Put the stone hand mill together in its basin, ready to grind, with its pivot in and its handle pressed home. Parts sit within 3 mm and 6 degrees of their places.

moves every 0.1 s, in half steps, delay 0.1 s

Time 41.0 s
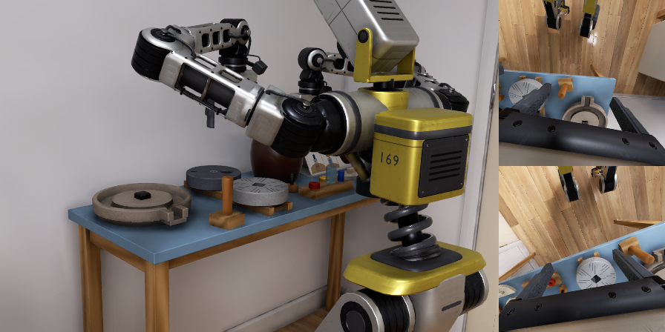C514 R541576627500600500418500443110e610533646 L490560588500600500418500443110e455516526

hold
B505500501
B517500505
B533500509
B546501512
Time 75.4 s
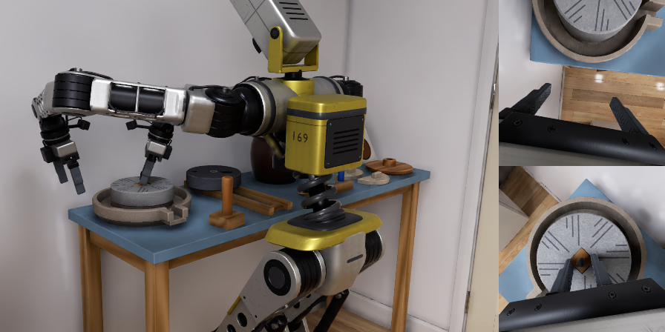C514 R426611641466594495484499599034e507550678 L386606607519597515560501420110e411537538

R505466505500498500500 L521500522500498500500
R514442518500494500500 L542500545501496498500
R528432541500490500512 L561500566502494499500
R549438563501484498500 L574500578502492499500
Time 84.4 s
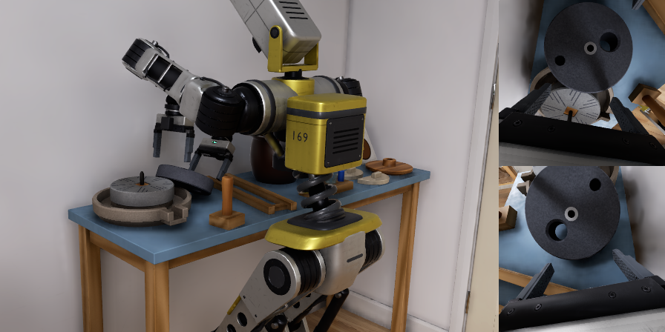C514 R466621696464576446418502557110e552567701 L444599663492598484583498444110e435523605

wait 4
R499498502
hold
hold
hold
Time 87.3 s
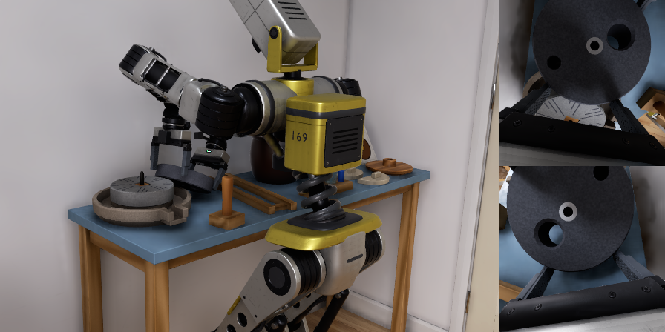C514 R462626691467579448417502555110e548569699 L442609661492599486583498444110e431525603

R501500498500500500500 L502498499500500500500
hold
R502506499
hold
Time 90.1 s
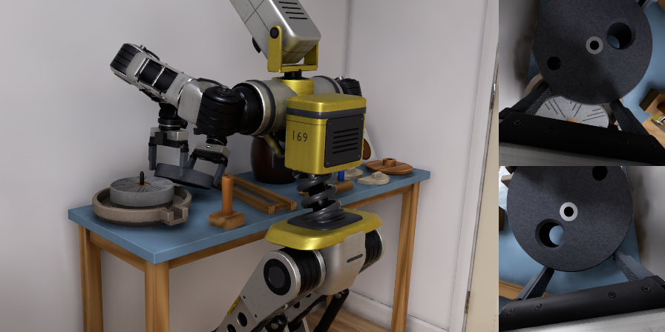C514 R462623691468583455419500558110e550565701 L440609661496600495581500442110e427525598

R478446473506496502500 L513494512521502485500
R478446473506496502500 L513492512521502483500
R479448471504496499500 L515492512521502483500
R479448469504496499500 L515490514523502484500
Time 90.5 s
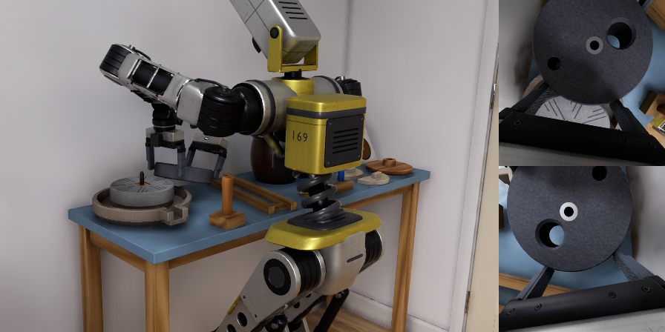C514 R463617692474590465419500558110e548560702 L440609660504600506581500442110e422526591

R480450467506496502500 L517488515523502484500
R478450467506496502500 L516486517523504484500
R479452465504496501500 L516482519523502484500
R479456465504496501500 L517480519525502486500
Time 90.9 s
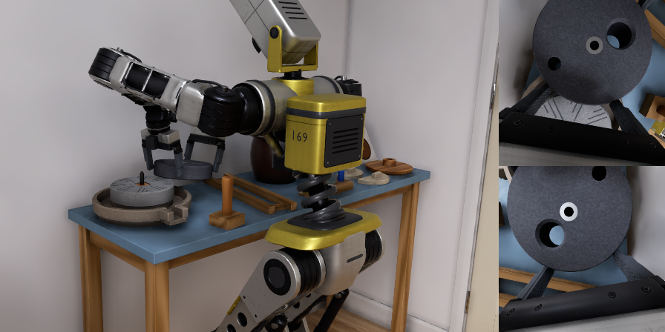C514 R463612692481595475419500559110e545554702 L439608659512598517581500441110e417528583

R480460466503496503500 L519478522525504486500
R480464466501496504500 L519476522522504487500
R479466465496496505500 L519474522520502489500
R480470466494496507500 L519470522
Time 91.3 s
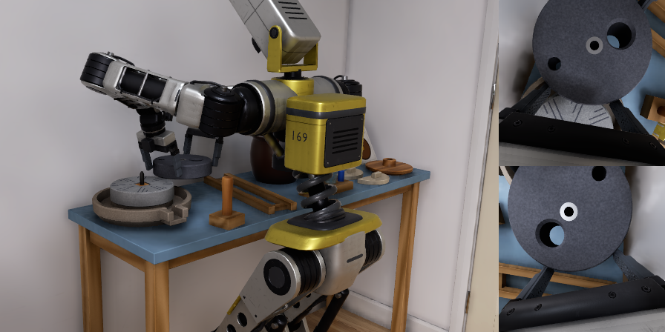C514 R463607691486597482420499559110e542550701 L439608659517595525581501441110e415530579

R480472466 L519468522
R479472465 L519466522
R479470465 L517464521514502494500
R479470465 L517466521
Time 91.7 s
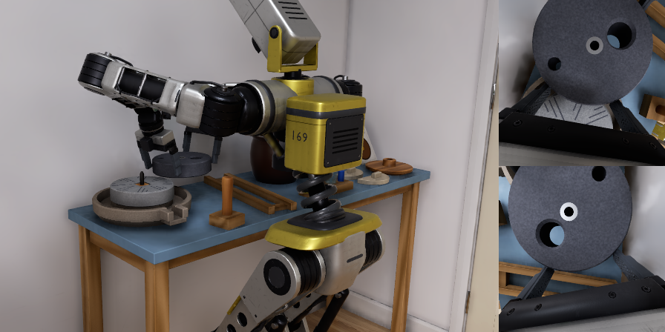C514 R462605690487598483420500560110e542549701 L438606658518595525581500441110e415530577

R479474465 L519468522
R480478466
L520472524
hold
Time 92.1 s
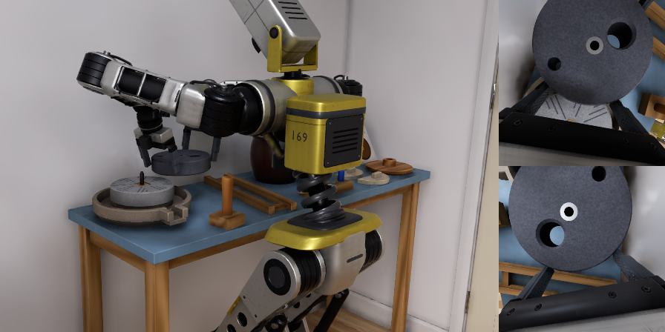C514 R462604690487598483420500560110e542549701 L438605658518595525581500441110e414529576

hold
hold
R481478470 L520470524
R481474470 L520466524
R480462467 L519456522e503486497
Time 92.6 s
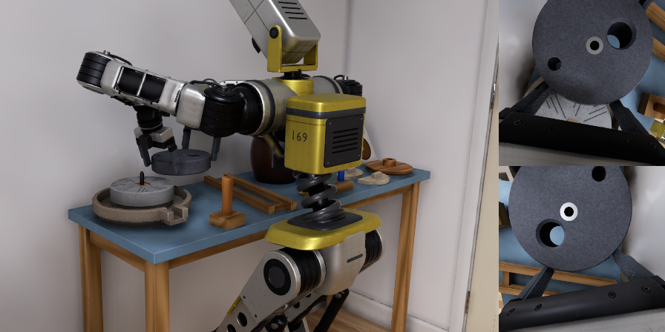C514 R462603690487598483420500560110e542548701 L438604657518595525581500441110e414529576

R477454463 L516448517512504493500
R472450453 L509444507
R464452442493498511500 L499446498514504495500
R458458433 L491452489514506495500
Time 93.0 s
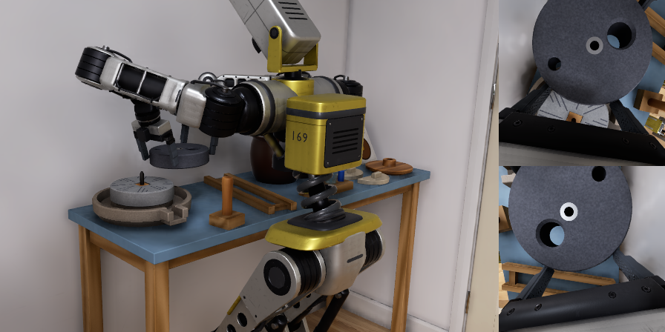C514 R460597686487598483420499560110e539546700 L435598654518595525580500440110e414526572

R456466428491500510500 L488460482512506495500
R452474425490500512500e467488485 L485470479511506497500
R452478425490500512500e465490484 L483476479511506497500e492504454
R453478423491500510500 L483476479512508495500e493500457
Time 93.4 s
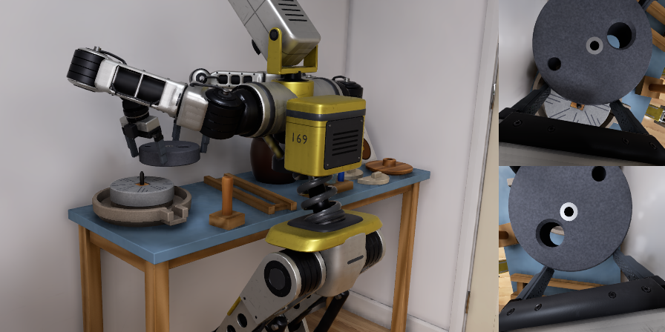C514 R453595677485597483422499563110e533543697 L428596645518595524578501438110e412527562

R452478425490500512500 L483476479
R453484423490500512500 L486480477511506497500
R452482425 L484480477511506497500
R454480425492500512500 L486478477511506497500
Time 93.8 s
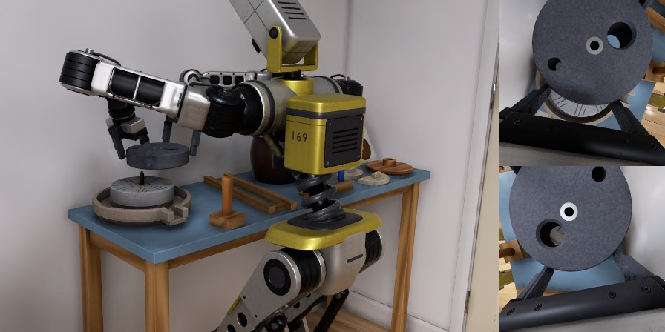C514 R447595666484597483424499565110e526543693 L420596636518595523576501435110e411528552

R456478428 L487478480511506497500
R460480435490498512500 L493480488510506494500
R463480440490498512500 L498480493510506494500
R469482448 L502480501
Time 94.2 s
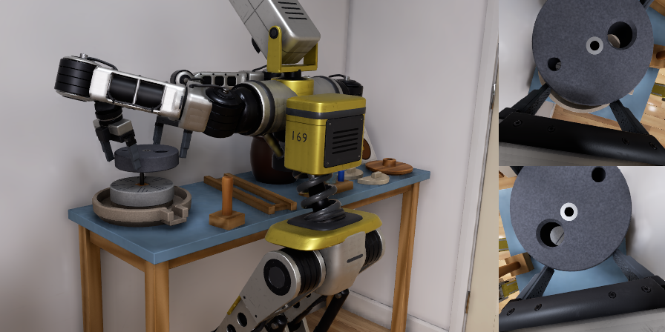C514 R441594658483597484426498567110e520543689 L414596629518596523574502433110e411530545

R473480455492498512500 L509480507512504495500
R479484463 L515482512
R482488468 L518486517
R483490470491496510500 L519488520
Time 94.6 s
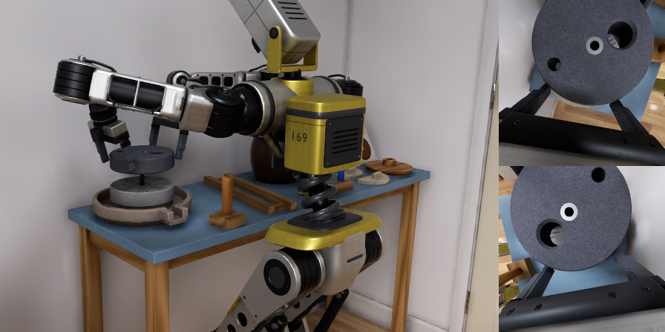C514 R440595656482597484426498568110e518543688 L412596626518596523574502433110e411531543

R483488470 L521488520
L521484520
R485482471
R485482471
hold
L521478522510504494500
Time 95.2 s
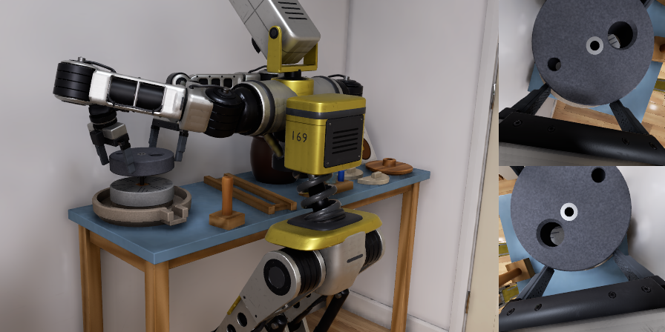C514 R439596656482597484426498568110e518543688 L412597626518596523574502433110e411532543

R485482471490496512500 L521478522509504496500
R483484472490496514500 L521478520509504498500
R483488470488496515500 L523482521
R483492470 L523486521509504496500
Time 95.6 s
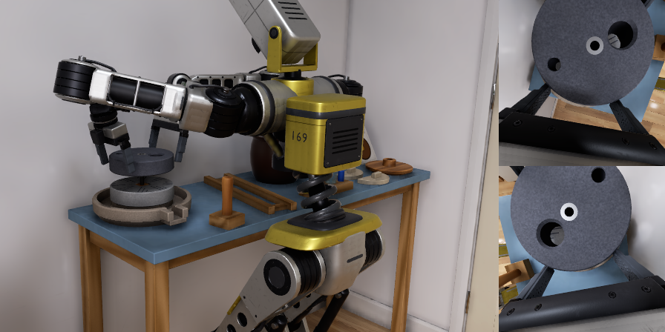C514 R439597656480596482426497568110e519544689 L412597626516596521574502433110e411531544

R483498470 L523494523509504496500
R483502470490496512500 L523500523
R483504470 L523504521e499502504
R483504470 L523504521e499502504
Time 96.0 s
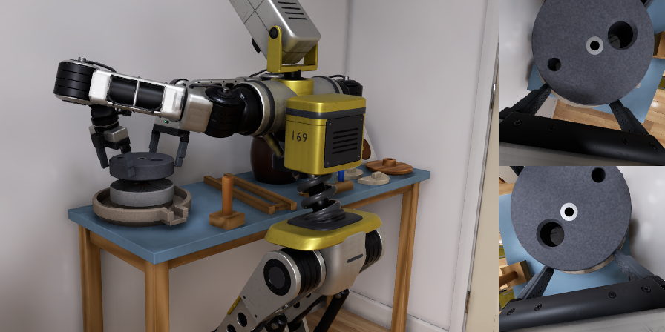C514 R439601656480596482426497568110e519547689 L412601626515597520574502433110e411532545

R481504470 L523504523e498504506
R481504470 L523504523
R481502470491496510500 L523504523
R484500469492496508500 L525502521512504493500
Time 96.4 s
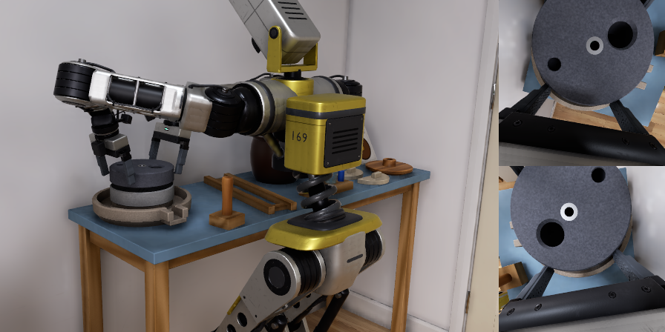C514 R439606656480596482426497567110e519549689 L412606626515597520574502433110e411533546

R484498469494496507500 L525502521511504491500
R486494469495496505500 L525498521511506491500
R484494469493496504500 L525500521
R486496469 L525502521509506490500
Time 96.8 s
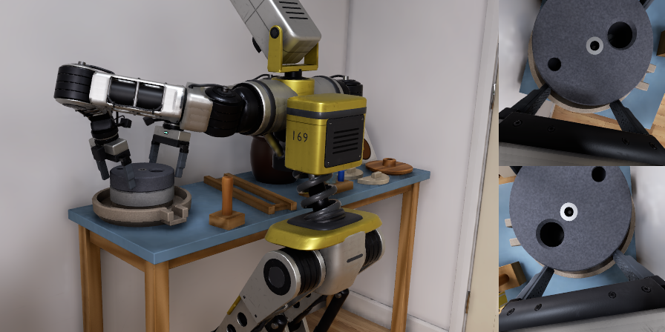C514 R439608656482597484426497567110e517550688 L412608626517596521574502433110e410534546

R486496469490496506500
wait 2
R485496471 L522502518506504493500
R488496474493498504500 L520502516
R493494481496498501500 L515502512504504493500
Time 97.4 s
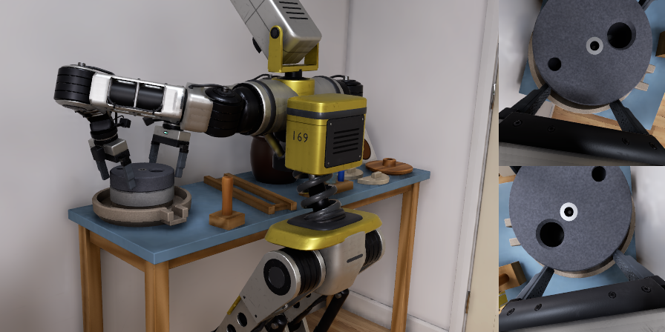C514 R439608656482597484426497567110e517550688 L412608626518596522574502433110e410535545

R496494491497500497500 L509502507504502493500
R502492499497500495500 L502502501
R507494506499500496500 L495502495502502494500
R509496511 L492502490
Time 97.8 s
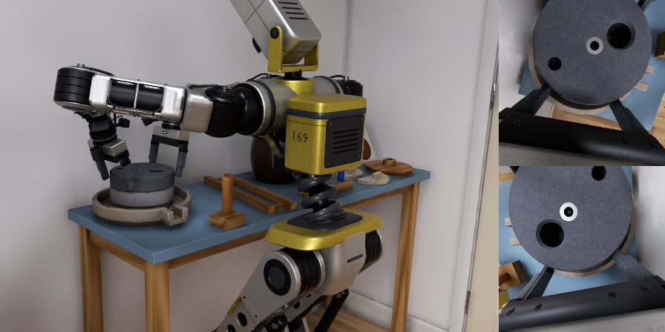C514 R440607656485598485426499567110e516548687 L412608626520595524574501433110e410536544

R508496510 L492498492
R503488503 L497488497
R502478501 L500476500
R505468504500498500500 L502458499
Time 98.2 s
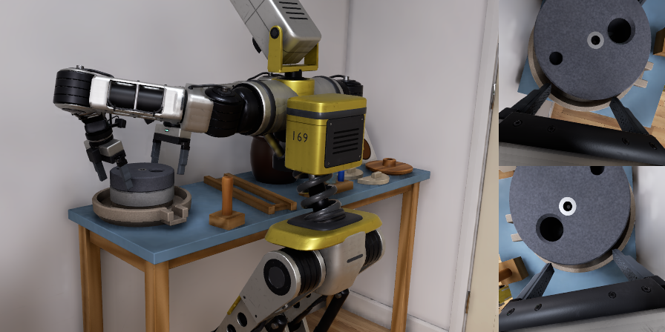C514 R441605657486598485426500567110e518547688 L411607625521595523574500432110e411535543

R515464506502492501491 L509444498498500501497
R537476514504476499500 L532450498495500505500e506468500
R560490523506460500484 L557466497492500506492
R583498531508446500500 L585484494489502509500
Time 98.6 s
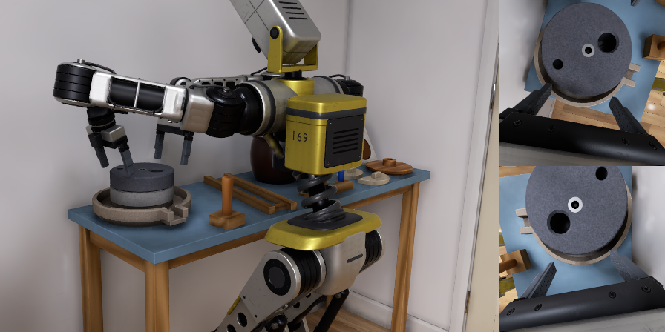C514 R447599660488598485418498557087e523544692 L416597624519596521574500432099e412530542

R596502537511436499483 L606496492486502513492
R603508539513430499500 L617500491486502515500
R603516539513430499484 L619500491486502515492
R603530541513430497500 L619500491486502513500e517450581
